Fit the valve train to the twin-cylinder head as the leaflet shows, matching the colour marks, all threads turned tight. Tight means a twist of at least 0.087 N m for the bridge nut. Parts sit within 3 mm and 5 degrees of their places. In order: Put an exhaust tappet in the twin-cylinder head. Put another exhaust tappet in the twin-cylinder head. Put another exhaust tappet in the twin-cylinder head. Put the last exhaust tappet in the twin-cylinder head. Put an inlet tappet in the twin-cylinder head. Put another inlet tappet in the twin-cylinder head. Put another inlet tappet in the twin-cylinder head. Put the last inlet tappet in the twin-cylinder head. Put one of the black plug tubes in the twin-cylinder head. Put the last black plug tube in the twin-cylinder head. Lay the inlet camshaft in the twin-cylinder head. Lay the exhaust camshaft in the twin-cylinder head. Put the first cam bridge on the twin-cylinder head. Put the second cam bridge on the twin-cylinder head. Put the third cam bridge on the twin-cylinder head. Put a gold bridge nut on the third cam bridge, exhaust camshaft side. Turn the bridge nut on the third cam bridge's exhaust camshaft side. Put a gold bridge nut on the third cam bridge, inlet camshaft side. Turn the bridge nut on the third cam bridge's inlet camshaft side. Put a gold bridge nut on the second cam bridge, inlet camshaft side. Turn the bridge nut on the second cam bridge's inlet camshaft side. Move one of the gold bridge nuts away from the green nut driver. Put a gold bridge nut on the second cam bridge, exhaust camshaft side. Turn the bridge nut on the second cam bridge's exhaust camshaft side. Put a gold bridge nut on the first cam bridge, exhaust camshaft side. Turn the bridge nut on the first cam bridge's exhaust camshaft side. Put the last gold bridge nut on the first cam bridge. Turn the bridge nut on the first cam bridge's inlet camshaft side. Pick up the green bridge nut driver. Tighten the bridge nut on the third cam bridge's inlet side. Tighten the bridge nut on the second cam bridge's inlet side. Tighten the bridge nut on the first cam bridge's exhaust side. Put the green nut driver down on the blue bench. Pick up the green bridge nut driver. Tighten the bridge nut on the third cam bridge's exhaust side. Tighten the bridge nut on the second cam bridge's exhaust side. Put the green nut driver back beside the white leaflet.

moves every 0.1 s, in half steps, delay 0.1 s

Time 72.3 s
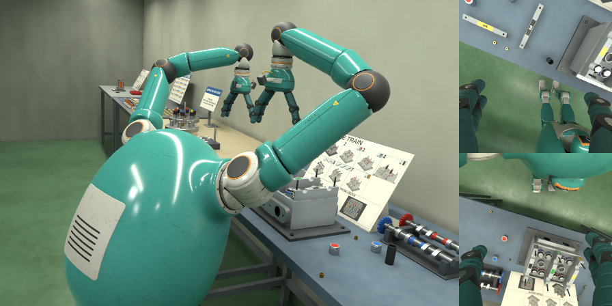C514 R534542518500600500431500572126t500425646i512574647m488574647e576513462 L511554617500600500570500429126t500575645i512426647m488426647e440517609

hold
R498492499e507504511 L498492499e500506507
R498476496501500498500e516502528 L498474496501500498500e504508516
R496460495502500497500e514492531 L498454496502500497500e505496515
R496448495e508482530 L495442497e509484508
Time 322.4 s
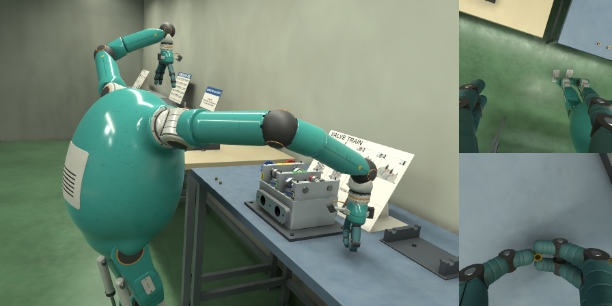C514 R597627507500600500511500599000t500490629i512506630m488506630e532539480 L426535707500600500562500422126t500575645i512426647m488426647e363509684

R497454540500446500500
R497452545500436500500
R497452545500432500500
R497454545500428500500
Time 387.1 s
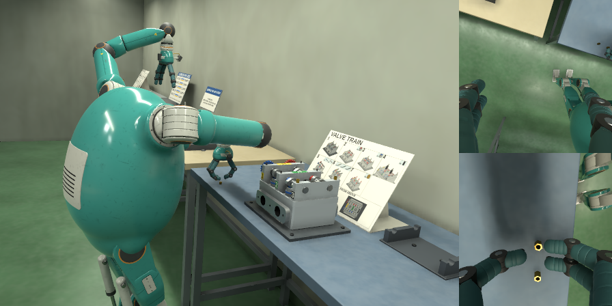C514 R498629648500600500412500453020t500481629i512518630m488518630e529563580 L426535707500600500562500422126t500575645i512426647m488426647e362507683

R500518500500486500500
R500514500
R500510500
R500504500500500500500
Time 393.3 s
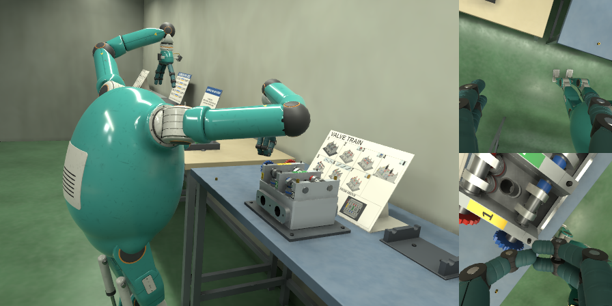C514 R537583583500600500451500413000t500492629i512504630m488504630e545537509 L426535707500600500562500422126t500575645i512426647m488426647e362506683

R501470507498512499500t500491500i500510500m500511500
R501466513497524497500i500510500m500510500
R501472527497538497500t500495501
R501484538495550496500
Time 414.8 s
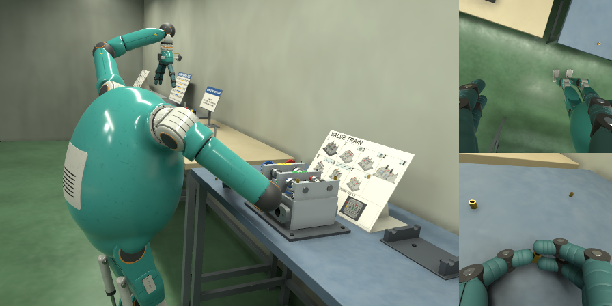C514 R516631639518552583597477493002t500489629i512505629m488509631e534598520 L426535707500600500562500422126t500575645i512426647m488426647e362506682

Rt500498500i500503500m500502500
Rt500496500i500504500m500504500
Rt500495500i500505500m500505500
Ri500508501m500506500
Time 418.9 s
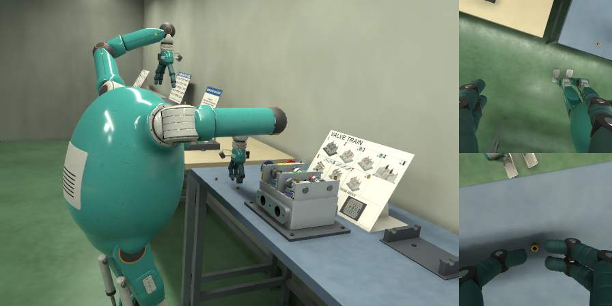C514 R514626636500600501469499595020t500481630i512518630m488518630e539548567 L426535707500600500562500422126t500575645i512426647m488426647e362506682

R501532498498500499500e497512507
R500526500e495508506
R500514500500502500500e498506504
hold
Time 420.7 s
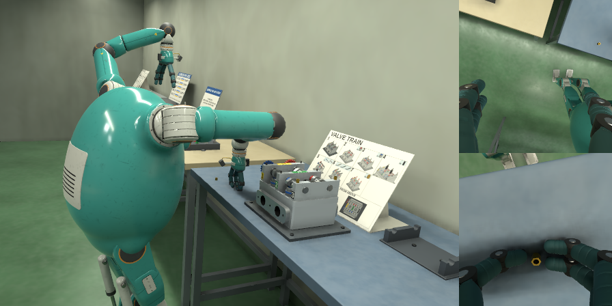C514 R514635635500600500469500595020t500481629i512518630m488518630e538553568 L426535707500600500562500422126t500575645i512426647m488426647e362506682

Rt500504500i500497500m500497500
Rt500505500i500495500m500496500
R500502500m500496500
Rt500504500i500495500m500496500
R500504500i500496500m500496500
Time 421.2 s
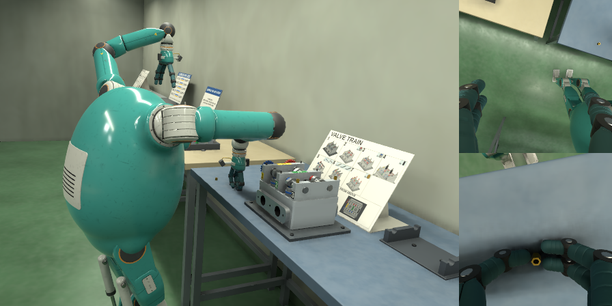C514 R514635635500600500469500595012t500486629i512514630m488515630e538553568 L426535707500600500562500422126t500575645i512426647m488426647e362506682

Rt500503500i500496500m500496500
Rt500503500i500496500m500496500
Ri500496501m500496501
R500502500t500498501i500496501m500501501
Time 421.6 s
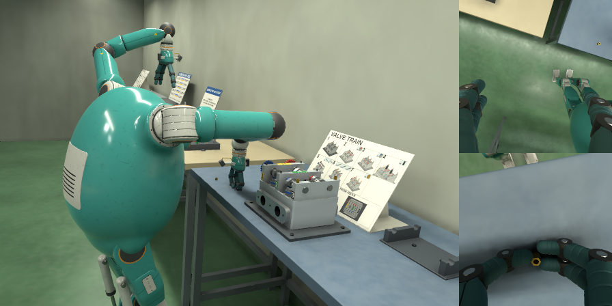C514 R514635635500600500469500595005t500488629i512509630m488511630e538553568 L426535707500600500562500422126t500575645i512426647m488426647e362506682

Rt500498500i500496500
Rt500501499i500500499m500499499
Rt500503499i500500499m500498499
hold
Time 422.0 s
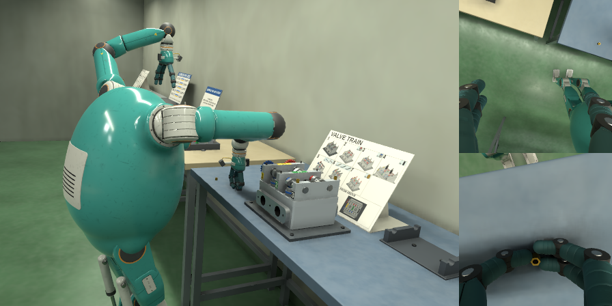C514 R514635635500600500469500595004t500488629i512506630m488511630e538553568 L426535708500600500562500422126t500575645i512426647m488426647e362506683

hold
R500498500m500497499
R500494500
R500488500
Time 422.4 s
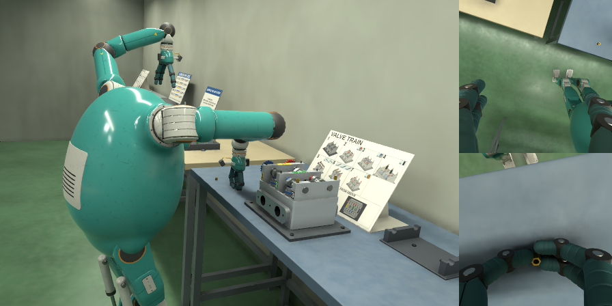C514 R514635635500600500469500595003t500489629i512506629m488511630e538553568 L426535707500600500562500422126t500575645i512426647m488426647e362506682

R500482500
R500478500
R500478500
R500480500
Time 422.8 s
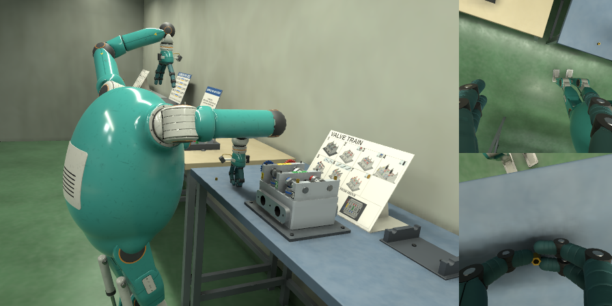C514 R514630635500600500469500595003t500489629i512506629m488511630e538551567 L426535707500600500562500422126t500575645i512426647m488426647e362506682

R500482500
R500488500
hold
hold
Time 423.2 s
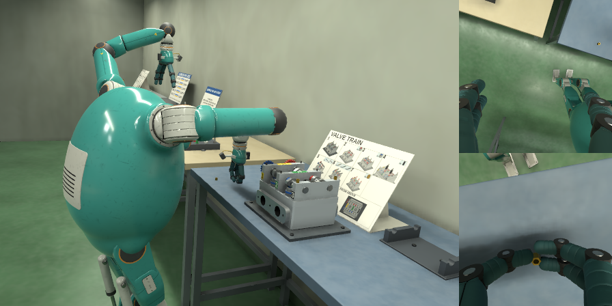C514 R514627635500600500469500595003t500489629i512506629m488511630e539549567 L426535707500600500562500422126t500575645i512426647m488426647e362506682

hold
hold
hold
R500502500
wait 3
R498490499
R498476499500498500500
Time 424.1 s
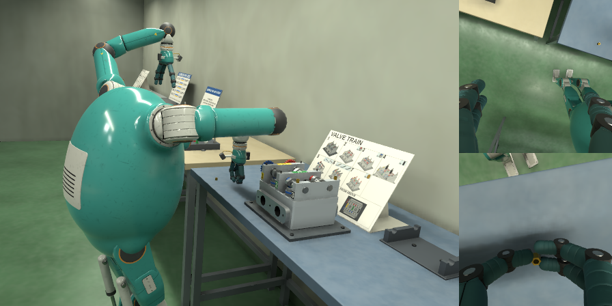C514 R514628635500600500469500595003t500489629i512506629m488511630e539549567 L426535707500600500562500422126t500575645i512426647m488426647e362506682

R501464498499486502500
R503454493499474502500
R511444481500458500500
R517438468500446500500e514460465
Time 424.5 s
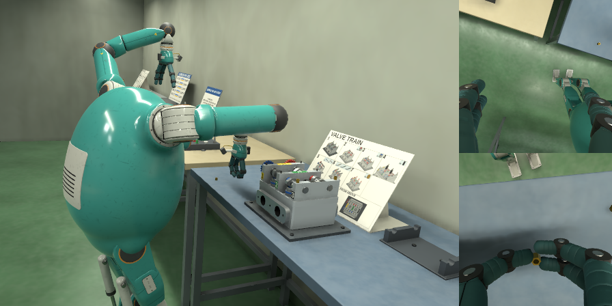C514 R514620634500600500460500592003t500489629i512506629m488511630e539545565 L426535708500600500562500422126t500575645i512426647m488426647e362506682

R524436452500436500500e517458448
R527434440499428502500
R531436431499426502500
R536444426498426499500
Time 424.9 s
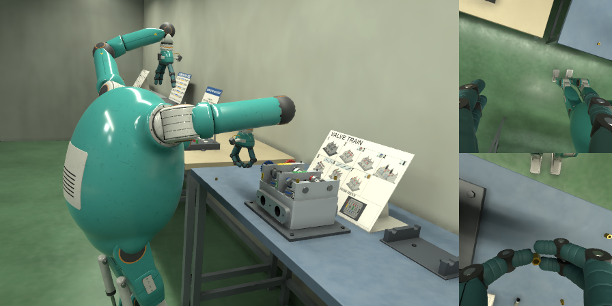C514 R520606625500600500422500563003t500489629i512506629m488511630e543537553 L426535708500600500562500422126t500575645i512426647m488426647e362506682

R537446424498424499500
R537450423497424501500
R536456420497426501500e502478413
R539458419499426502500
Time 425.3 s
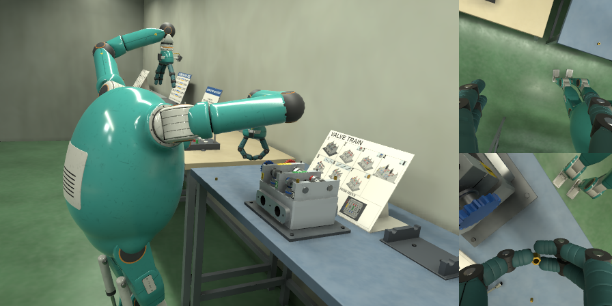C514 R528594608500600500401500511003t500489629i512506629m488511630e546532535 L426535708500600500562500422126t500575645i512426647m488426647e362506682

R540460417499426502500
R541464415500426500500
R541468415498424499500
R541472415498426499500
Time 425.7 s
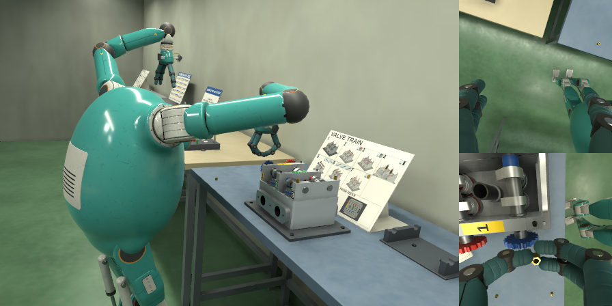C514 R537585590500600500410500456003t500489629i512506629m488511630e545529514 L426535708500600500562500422126t500575645i512426647m488426647e362506683

R542478413499432502500
R542486413499438502500e467492419
R535502424500452500500e467494432
R528516438498466499500e474500451
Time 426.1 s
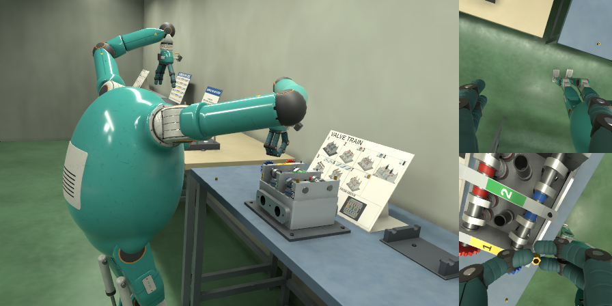C514 R546580571499600500444500417003t500489629i512506629m488511630e538528496 L426535707500600500562500422126t500575645i512426647m488426647e362507683

R518528464498482499500
R508532488
R500522500
hold
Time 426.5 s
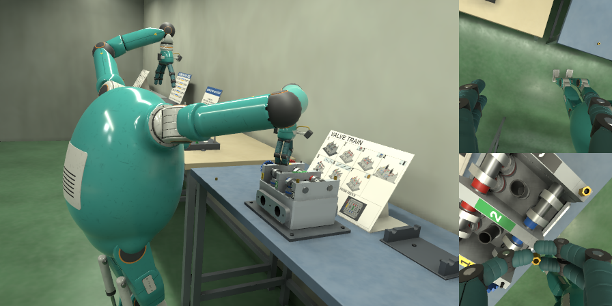C514 R550585562499600500458499409003t500489629i512506629m488511630e535529488 L426535707500600500562500422126t500575645i512426647m488426647e362506682

hold
hold
hold
hold
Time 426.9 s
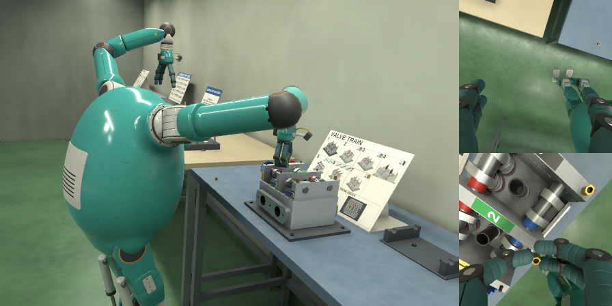C514 R550586562500600499458499409003t500489629i512506629m488511630e535529488 L426535707500600500562500422126t500575645i512426647m488426647e362506682

R500504500
R499510497
R499512497503500499500
R501512498
R500510500
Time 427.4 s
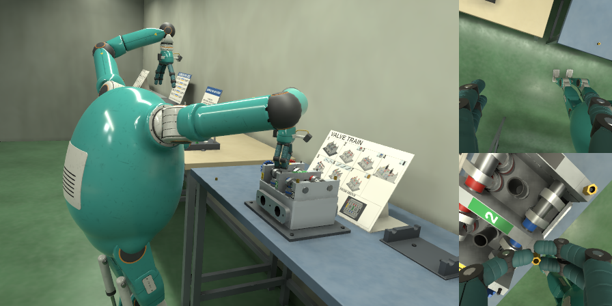C514 R550588562500600500458500409003t500489629i512506629m488511630e534529488 L426535708500600500562500422126t500575645i512426647m488426647e362506682

R500510500
R500508500
R500506500
R500504500
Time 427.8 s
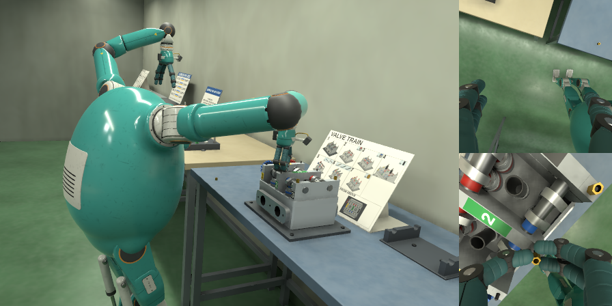C514 R550590562500600501458501409003t500489629i512506629m488511630e534530487 L426535708500600500562500422126t500575645i512426647m488426647e362506682

R500506500
R500506500
R500506500
R500506500
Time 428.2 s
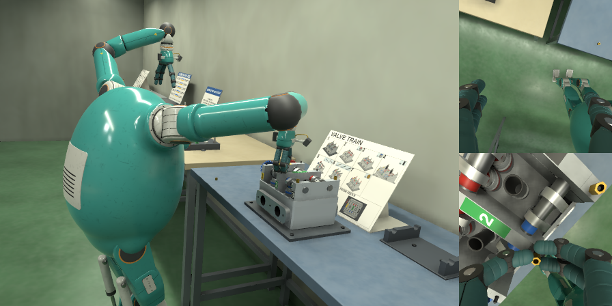C514 R550591562500600501458501409003t500489629i512506629m488511630e535530487 L426535707500600500562500422126t500575645i512426647m488426647e362506682

R500498500
R500496500
hold
hold
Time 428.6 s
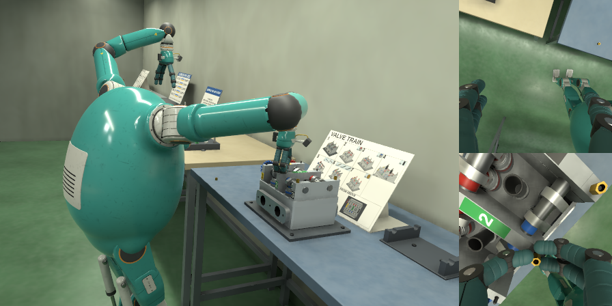C514 R550591562500600501458501409003t500489629i512506629m488510630e535530487 L426535708500600500562500422126t500575645i512426647m488426647e362506682

hold
hold
R499498497500544500500t500502499i500499500m500497499
R497498497500588500500t500503499
R495500498500604500500
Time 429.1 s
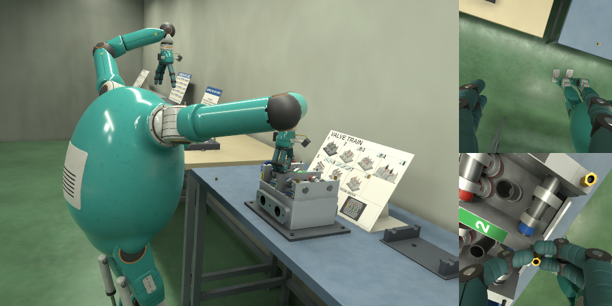C514 R550591561500600501438501421002t500489629i512506629m488510631e534530487 L426535707500600500562500422126t500575645i512426647m488426647e362506682

R495500498500606500500i500499500m500496498
R494500499500604500500t500503498
R493500501502604501500
R493500501502606501500e497492501
